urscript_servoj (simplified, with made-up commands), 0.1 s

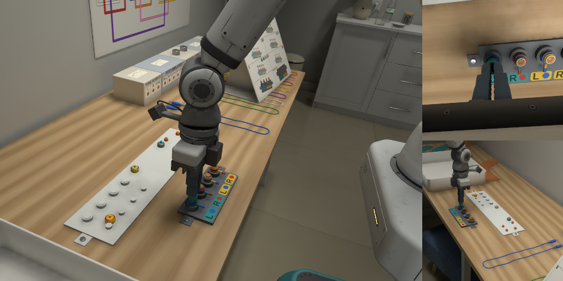R joints -18 36 116 0 28 22, 509 143 59, 0 0 -100, -8 -100 0, 4. Torso joints 439. Base. Camera 375 597 464, 20 -83 -52, -95 -29 10
servoj([-0.3086, 0.6249, 2.0281, 0.0013, 0.4931, 0.3915])
rq_move(246)
set_torso([0.439])
set_base([0.000, 0.000, 0.0000])

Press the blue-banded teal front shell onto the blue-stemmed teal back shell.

servoj([-0.3084, 0.6375, 2.0284, 0.0016, 0.4794, 0.3910])
rq_move(255)
set_base([0.000, 0.000, 0.0001])
